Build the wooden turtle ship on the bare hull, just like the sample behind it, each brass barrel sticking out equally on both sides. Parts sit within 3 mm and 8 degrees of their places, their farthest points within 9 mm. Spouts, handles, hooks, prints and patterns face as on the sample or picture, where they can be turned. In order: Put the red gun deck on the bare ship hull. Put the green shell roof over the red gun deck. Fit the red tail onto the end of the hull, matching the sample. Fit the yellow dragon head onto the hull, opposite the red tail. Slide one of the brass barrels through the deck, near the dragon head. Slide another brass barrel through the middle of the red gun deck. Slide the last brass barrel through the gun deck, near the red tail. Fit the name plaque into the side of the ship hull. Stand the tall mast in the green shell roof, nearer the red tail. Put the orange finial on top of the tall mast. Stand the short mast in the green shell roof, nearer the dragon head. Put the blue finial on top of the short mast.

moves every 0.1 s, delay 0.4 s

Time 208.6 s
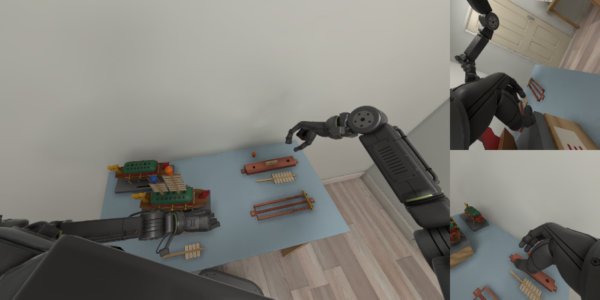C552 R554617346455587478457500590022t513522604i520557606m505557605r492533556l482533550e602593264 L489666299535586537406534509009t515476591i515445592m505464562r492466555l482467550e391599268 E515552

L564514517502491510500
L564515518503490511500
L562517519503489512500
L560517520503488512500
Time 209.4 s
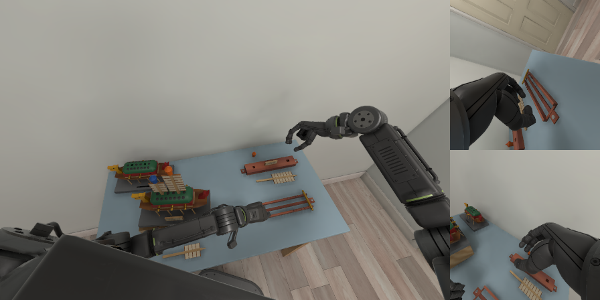C552 R554617346455587478457500590022t513522604i520557606m505557605r492533556l482533550e602593264 L531676311512589543402516493009t515476591i515445592m505464562r492466555l482467550e434626267 E515552

L514505505502496504500e524493510
hold
hold
L499499500
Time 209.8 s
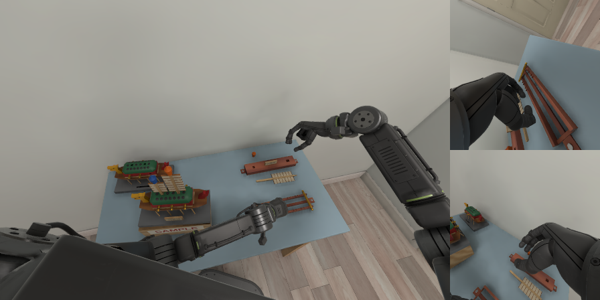C552 R554617346455587478457500590022t513522604i520557606m505557605r492533556l482533550e601593264 L546681316496589546402504482009t515476591i515445592m505464562r492466555l482467550e459626266 E515552

hold
hold
hold
hold
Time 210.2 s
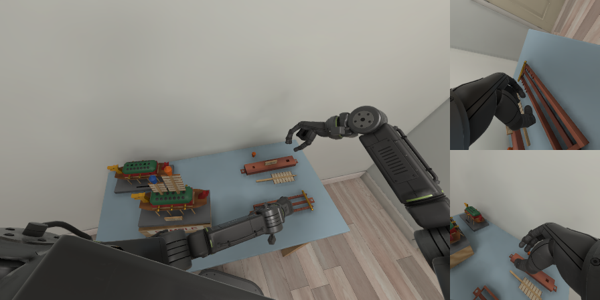C552 R554617346455587478457500590022t513522604i520557606m505557605r492533556l482533550e601593264 L551683318489587548402500478009t515476591i515445592m505464562r492466555l482467550e465625268 E515552

L497500500
hold
L497500500
hold
hold
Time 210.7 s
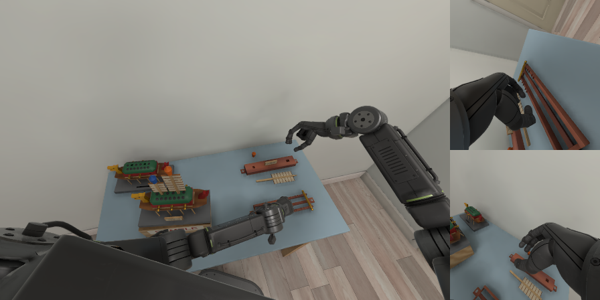C552 R554617346455587478457500590022t513522604i520557606m505557605r492533556l482533550e601593264 L551683318489587548402500478009t515476591i515445592m505464562r492466555l482467550e465625268 E515552

hold
B501497500
B506488500
B514475500
B521462500
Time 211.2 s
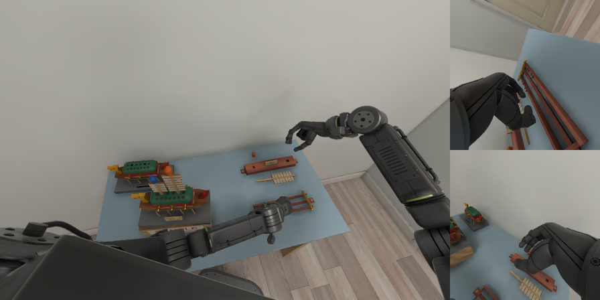C552 R554617346455587478457500590022t513522604i520557606m505557605r492533556l482533550e601593264 L551683319489587548402500478009t515476591i515445592m505464562r492466555l482467550e465625269 E515552

B525454501
B526450501
B525452500
B522459500
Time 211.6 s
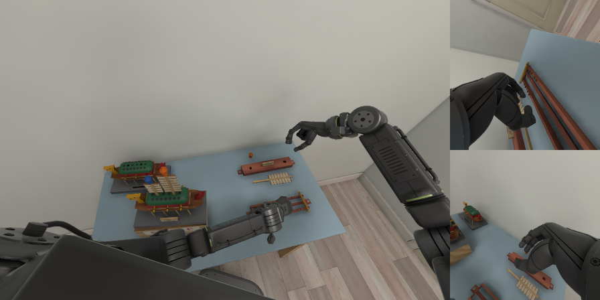C552 R555617347456587479457501590022t513522604i520557606m505557605r492533556l482533550e602593264 L552682319490587548402501478009t515476591i515445592m505464562r492466555l482467550e466625269 E515552

B516471500
B508485500
hold
hold
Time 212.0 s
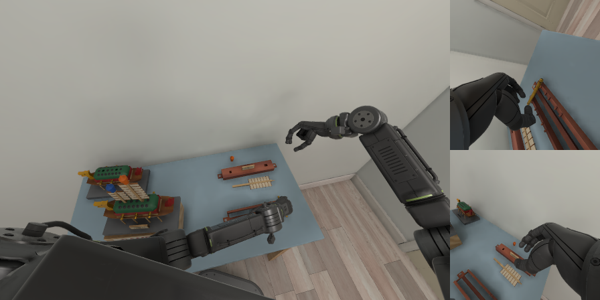C552 R553617346454586478457500590022t513522604i520557606m505557605r492533556l482533550e597593263 L550683318489587547402499478009t515476591i515445592m505464562r492466555l482467550e460625267 E515552

hold
hold
hold
hold
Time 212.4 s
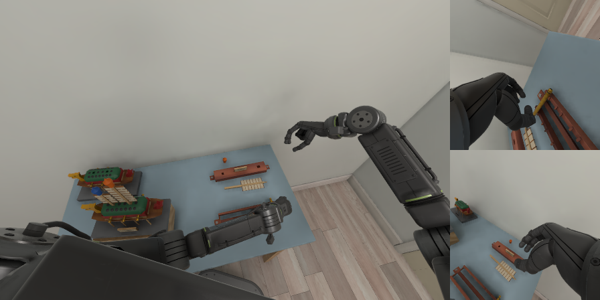C552 R552617346455587478457500590022t513522604i520557606m505557605r492533556l482533550e600593263 L549683318489587548402500478009t515476591i515445592m505464562r492466555l482467550e463625268 E515552

hold
hold
hold
hold
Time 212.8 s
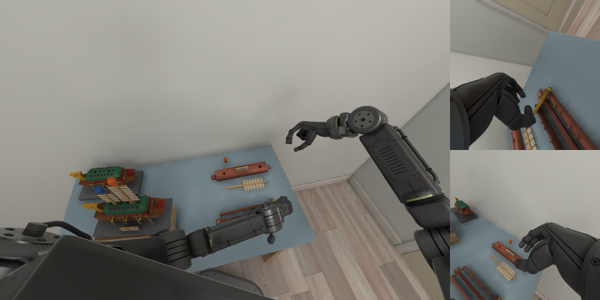C552 R554617346455587478457500590022t513522604i520557606m505557605r492533556l482533550e601593264 L551683319489587548402500478009t515476591i515445592m505464562r492466555l482467550e465625269 E515552

hold
L500500500
L500505500
L501511501e506497506
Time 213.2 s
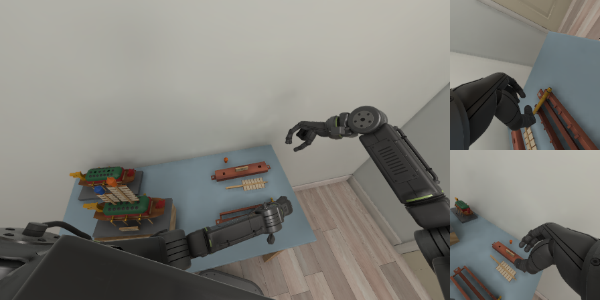C552 R554617346455587478457500590022t513522604i520557606m505557605r492533556l482533550e602593264 L551683319489587548402500478009t515476591i515445592m505464562r492466555l482467550e465625269 E515552

L502518502501500500500e509495511
L503522504e512493514
L502522505e513492513
L500519504501501500500e512493510
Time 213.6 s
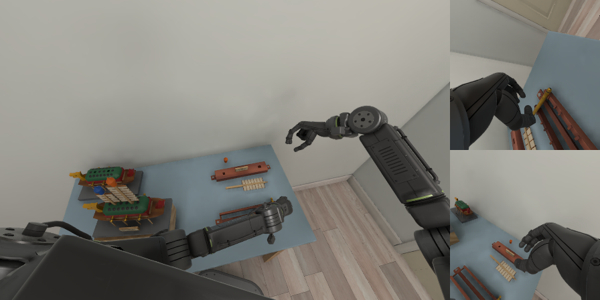C552 R554617346455587478457500590022t513522604i520557606m505557605r492533556l482533550e601593264 L551684319489587548402500478009t515476591i515445592m505464562r492466555l482467550e465625269 E515552

L499515503e509494508
L498512503e507495507
hold
L498503501
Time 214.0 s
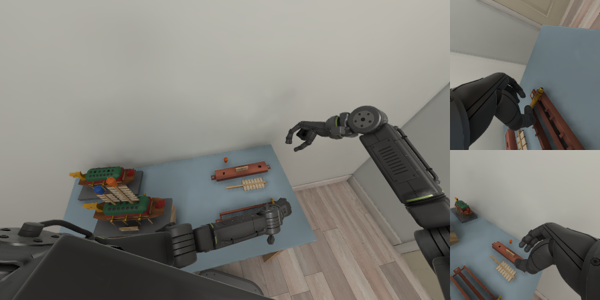C552 R554617346455587478457500590022t513522604i520557606m505557605r492533556l482533550e601593264 L552691320489587548402500478009t515476591i515445592m505464562r492466555l482467550e468623272 E515552

hold
hold
Lt500498500i500503500
L498500499t500496500i500505500e501497505
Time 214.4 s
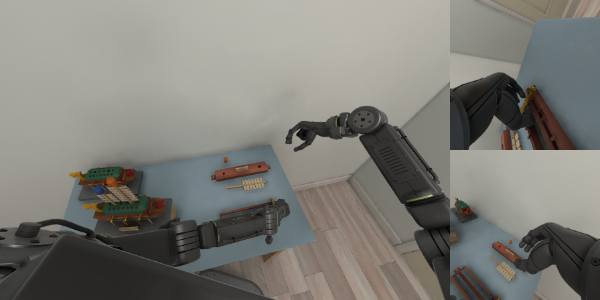C552 R554617346455587478457500590022t513522604i520557606m505557605r492533556l482533550e601593264 L552695321489586549402500479009t515476591i515445592m505464562r492466555l482467550e471622274 E515552

Lt500496500e501497505
L498500500t500497500i501505500
Li501505500
Lt500498500i501505500
Lt500497500i501505500
